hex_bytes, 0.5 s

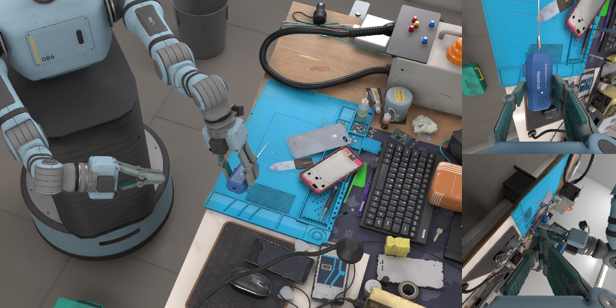R -183 1293 895, 94 29 19, 14 -82 55, 0. L 5 1310 916, 27 93 -23, 88 -34 -33, 48. Camera 1429, -1 80 60, 100 1 0

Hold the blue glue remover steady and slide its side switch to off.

8047FC80C800800800FFF6916B27718887963A7ADA
